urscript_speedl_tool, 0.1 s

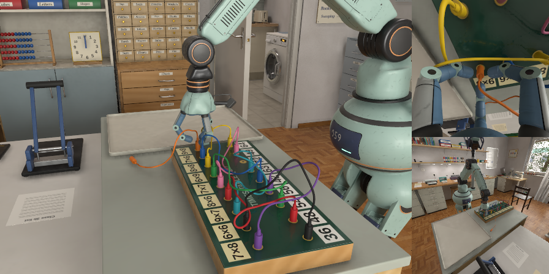R -23 371 904, -1 100 1, -51 0 -86, 28, tips 0 -22 133, 19 11 133, -19 11 132. Base. Camera 436, 0 37 93, 100 0 0

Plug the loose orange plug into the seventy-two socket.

speedl(in_tool([0.000, -0.001, -0.060, 0.00, 0.00, 0.00]), a=5)
rq_move(206)
set_thumb([0.000, 0.000, 0.000])
set_index([0.000, 0.000, 0.000])
set_middle([0.000, 0.000, 0.000])
set_base([0.000, 0.000, 0.00])
